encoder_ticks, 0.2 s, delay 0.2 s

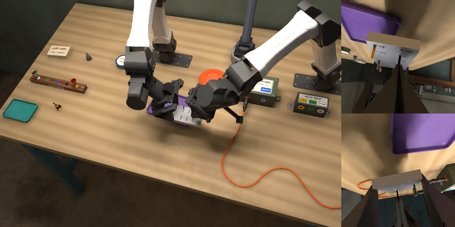R joints 10 9 105 62 50 -82, 359 -171 87, -7 64 -76, -100 -7 3, 60. L joints 43 25 88 29 56 -35, 366 -93 101, -2 -76 -65, 100 -2 -1, 1. Camera 891 95 976, -49 -25 -83, -31 94 -10
2159,2150,3247,2758,2615,1111,60,2542,2330,3053,2376,2684,1647,1

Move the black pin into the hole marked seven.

2159,2150,3247,2758,2617,1112,55,2534,2310,3118,2294,2658,1656,0
